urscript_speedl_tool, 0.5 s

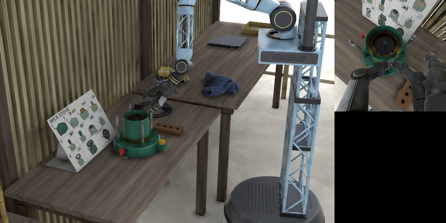R -83 1200 2546, -61 79 -8, -19 -5 98, 7, tips 0 -16 175, 30 98 175, 0 14 178, -30 94 176. Base. Camera 1420, 0 43 90, 100 0 0

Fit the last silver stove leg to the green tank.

speedl(in_tool([0.002, -0.006, 0.003, 0.01, 0.00, 0.00]), a=5)
rq_move(255)
set_thumb([0.000, 0.000, 0.000])
set_index([0.000, 0.000, 0.000])
set_middle([0.000, 0.000, 0.000])
set_ring([0.000, 0.000, 0.000])
set_base([0.000, 0.000, 0.000])
